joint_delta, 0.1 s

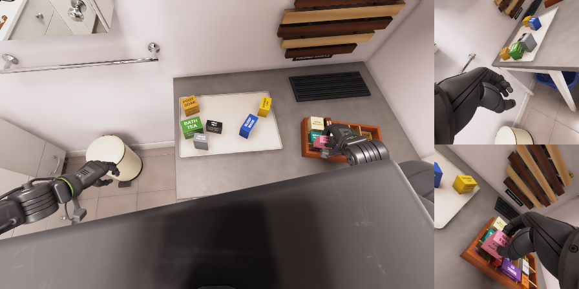R joints -44 29 25 123 16 -46 25, 310 -443 137, 11 -12 -99, 93 -33 15, 22, tips 13 22 104, 20 57 105, 5 57 105, -9 35 47, -18 35 43. L joints 4 87 -58 125 2 -12 57, 322 284 141, 8 -6 -99, -78 61 -10, 12, tips 13 -26 105, 20 -52 105, 6 -51 105, -9 -34 56, -18 -33 50. Torso joints 883. Base. Head -12 66. Camera 109 -12 730, 40 -8 -91, -20 -98 0

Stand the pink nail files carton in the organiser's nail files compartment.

R498491495485500528497485t501510498i498494498m500495498r500500500l500500500 L500500500500500500500499t500500500i500500500m500500499r500500500l500500500 B500500500 E500500
